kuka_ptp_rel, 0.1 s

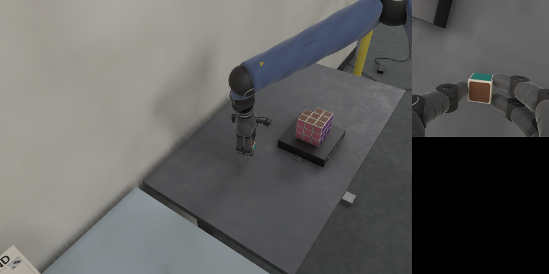R joints 117 13 -130 90 -67 21 43, 849 -95 76, 4 -18 -98, -47 86 -18, 28, tips 0 -26 176, 15 25 178, -15 25 178. Torso joints 574. Base. Camera 199 557 1013, 59 -41 -70, -64 -77 -8

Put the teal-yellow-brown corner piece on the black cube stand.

PTP_REL {A1 1.81, A2 1.02, A3 -1.60, A4 0.94, A5 1.84, A6 1.57, A7 -9.32}
GRIP(13.5)
